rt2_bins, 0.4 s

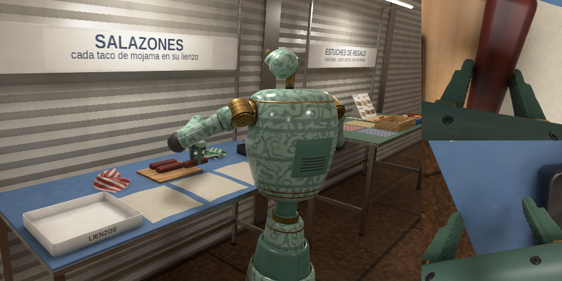R 374 -240 100, 0 0 -100, 92 39 -1, 72. L 433 304 78, 1 1 -100, -91 -42 -1, 44. Base. Camera -1288 900 643, 90 -36 -24, -36 -93 2

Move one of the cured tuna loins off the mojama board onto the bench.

0 128 128 128 128 128 128 88 125 57 126 127 128 127 161 128 128 128
